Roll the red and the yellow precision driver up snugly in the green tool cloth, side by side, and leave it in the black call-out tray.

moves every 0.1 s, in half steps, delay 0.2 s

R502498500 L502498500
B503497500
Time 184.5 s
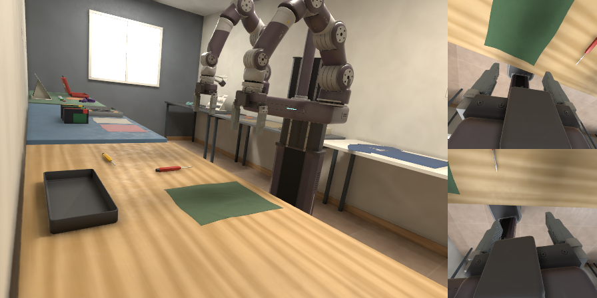C512 R479528556501600500425500567094e507408570 L521531472500600501425500567094e559419493

B512488500
B524477500
B534468500
B539463500
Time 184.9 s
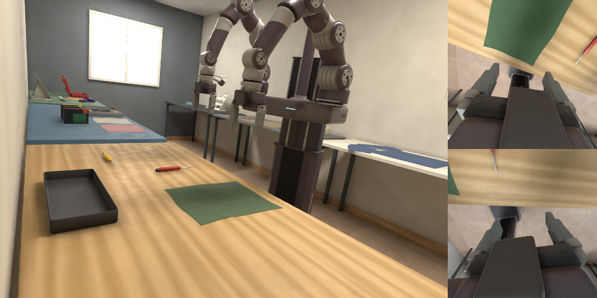C512 R475527556500600500425500567094e501408569 L516531472499600501425499567094e552420492

B540462500
B535466500
B526474500
B515485500
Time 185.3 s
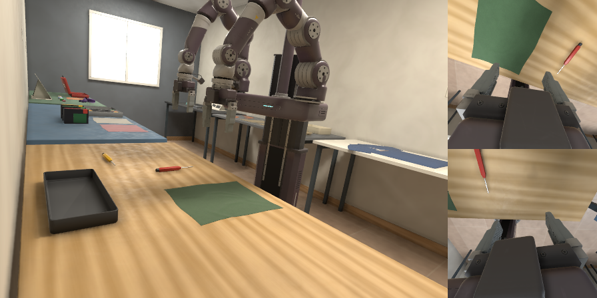C512 R449528554502600501425501567094e479408568 L491532470501600501425500567094e530420491

hold
hold
hold
hold
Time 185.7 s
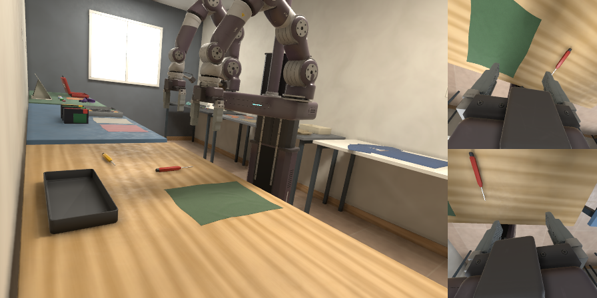C512 R446527554501600500425500567094e474408568 L488531470500600501425499566094e525419490

hold
hold
hold
hold
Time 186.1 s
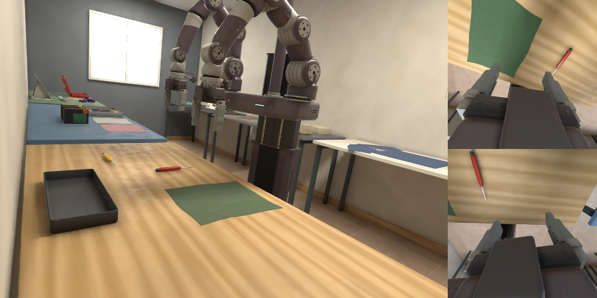C512 R445528554501600500425501567094e473408567 L487532470501600501425500567094e525420490

hold
hold
R468514479500478500500 L478516524500504500500
R432530457500454500500 L452534551500506500500
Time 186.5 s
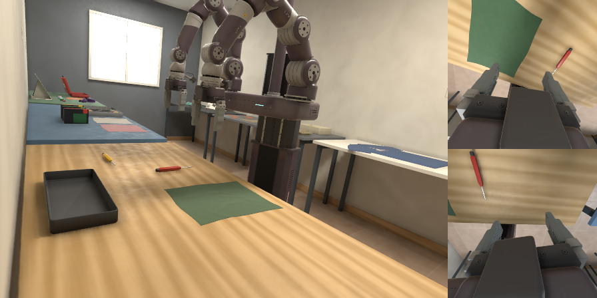C512 R445528553501600500425501566094e474408567 L487532470500600501425500567094e525419490

R406542441500440500500 L434548570500508500500
R395546435500436502500 L426554578500510502500
R394548432498432502500 L425560582500510502500
R394546432498430502500 L429564581500510502500
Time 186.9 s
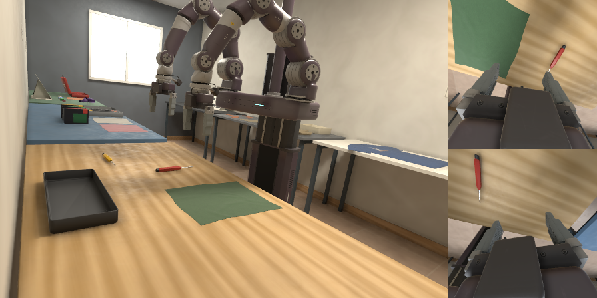C512 R428536542502600501406501534094e459419559 L475541482501600500429500571094e514428496

R396550433499428504500 L435570576500510502500
R398556433499428504500 L438576569502510502500
R404568434497430503500 L449574557502510502500
R411574440497434503500 L464562543500508502500
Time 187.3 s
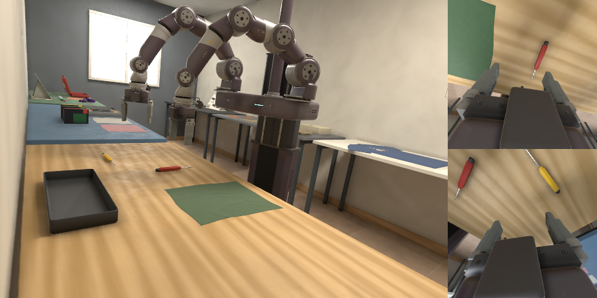C512 R406547528502600501401502483094e445437550 L460555498501600500434501575094e503443505

R427572452499438504500 L482536525
R443560461499444504500 L496512509502502502500
R470534477497466503500
R491510492
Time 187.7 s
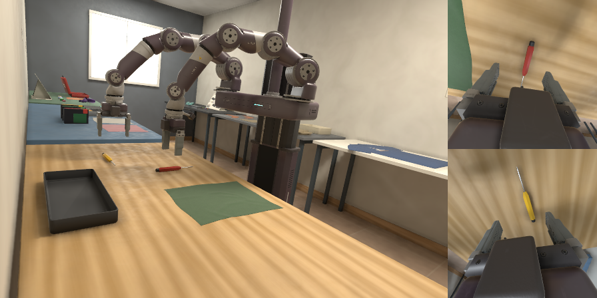C512 R389564517502600501421502439094e436460544 L455564504501600500437500578094e499452509

hold
R502496500500500502500
R502498500
hold
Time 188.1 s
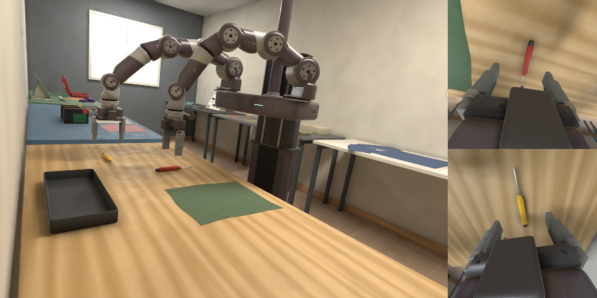C512 R388564517500600500422500437094e435463544 L455564504500600500437500578094e499452509

hold
R504496501 L504496499
hold
hold
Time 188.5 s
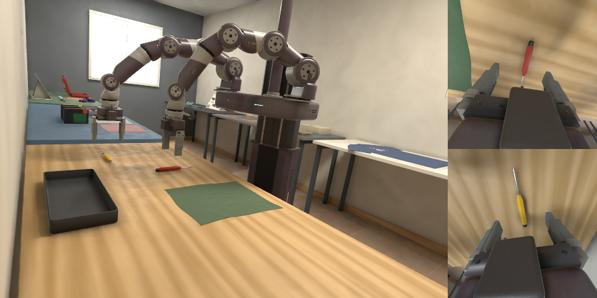C512 R388564516500600500422500437094e435463544 L455564504500600500437500578094e499452509

hold
R501528506500500500460 L498528508500500502460
R497558514500500500460 L495558515500500502460
R495574515500500500460 L494574517500500500464
R496570509500500502488 L496572511
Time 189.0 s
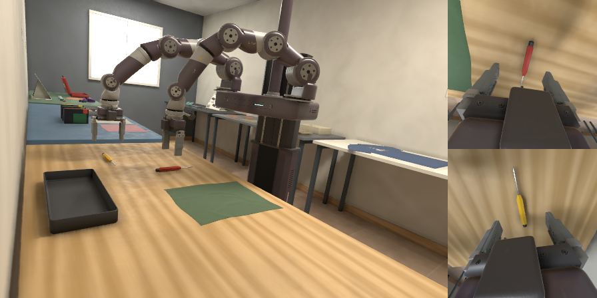C512 R388568517501600500422501437073e434468544 L455568505500600500437500578067e497457509

R501558504 L501562506
R504544501 L504546501
R502522500 L504524501
R502506500
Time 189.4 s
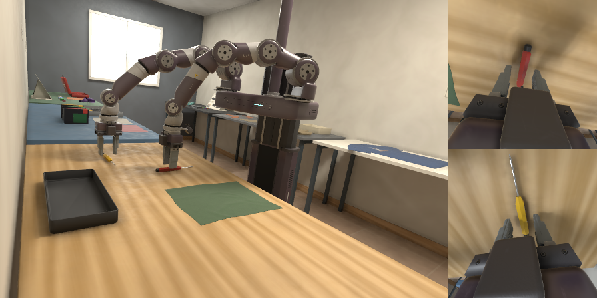C512 R387583519500600500422500437046e434480544 L454583507501600500437500578046e495470510

L502498500
R504498501500500500463 L502498500500500500463
hold
hold
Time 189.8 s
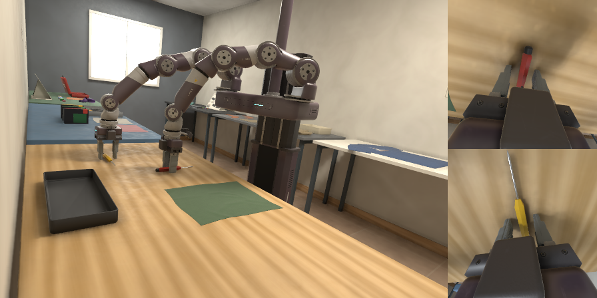C512 R387584519500600500422500437037e434482545 L454584507500600500437500578041e495471510

hold
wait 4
R504496501
hold
hold
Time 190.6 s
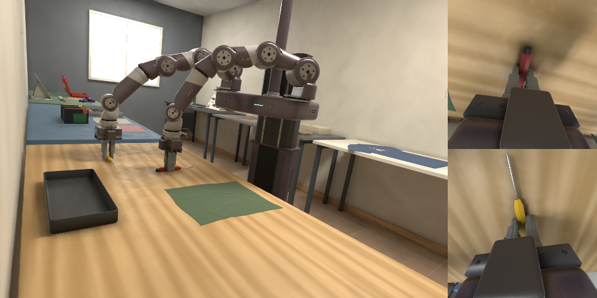C512 R387584519500600500422500437017e434481545 L454584507500600500437500578018e495471510

R519458498 L514462491500510502500
R538422496 L528428482500522500500
R570410490500502500500 L552420466500538500500
R601424487 L574434452498556498500
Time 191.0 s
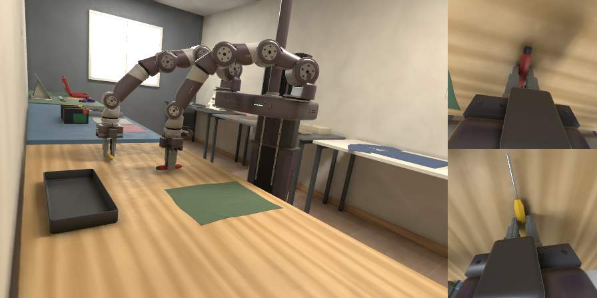C512 R390577519500600500422499437017e435471544 L456577505499600500443500582018e497463509

R620450483500502498500 L586458441498568498500
R631476481500502498500 L591482436500574498500
R633490481500502498500 L594496434500576498500
R635492480500502498500 L596502433498578498500
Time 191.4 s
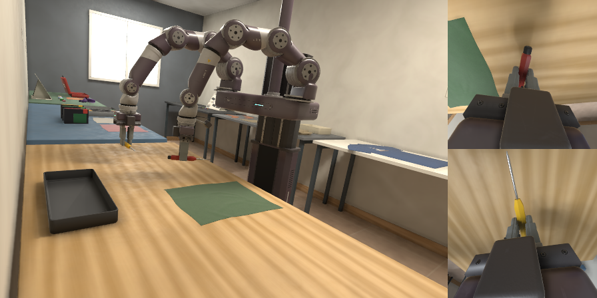C512 R413566516499600500421499439017e445451539 L472568494499600500485499599018e503449500

R637492480 L598502433498578498500
R639492481500504498500 L600502433498578500500
R637492482 L598504435498576500500
R637492482498502498500 L591504438498574500500
